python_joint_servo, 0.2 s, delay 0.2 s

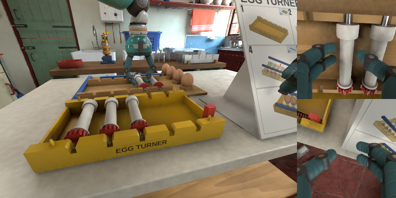R joints 102 70 -70 135 -103 74 -57, 428 -99 123, 32 23 -92, 83 -54 16, 32, tips 0 -25 145, 12 24 147, -12 24 146. L joints 108 59 -92 76 -78 75 -16, 596 235 40, 0 0 -100, 58 -81 0, 32, tips 0 25 145, 12 -24 147, -12 -24 147. Torso joints 424. Base. Head 22 25. Camera 187 35 170, 84 34 -42, 38 -93 0
right.servo_j([1.776, 1.219, -1.213, 2.352, -1.790, 1.285, -1.003])
right.gripper.move(0.032)
right.move_thumb(0.000, -0.025, 0.145)
right.move_index(0.012, 0.024, 0.147)
right.move_middle(-0.012, 0.024, 0.146)
left.servo_j([1.876, 1.022, -1.609, 1.328, -1.369, 1.310, -0.274])
left.gripper.move(0.032)
left.move_thumb(0.000, 0.025, 0.145)
left.move_index(0.012, -0.024, 0.147)
left.move_middle(-0.012, -0.024, 0.147)
torso.move(0.424)
base.move(0.000, 0.000, 0.000)
head.move(0.384, 0.435)

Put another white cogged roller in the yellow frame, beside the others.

right.move_index(0.012, 0.023, 0.146)
right.move_middle(-0.012, 0.024, 0.147)
left.gripper.move(0.016)
left.move_thumb(0.000, 0.016, 0.145)
left.move_index(0.012, -0.016, 0.147)
left.move_middle(-0.012, -0.014, 0.147)
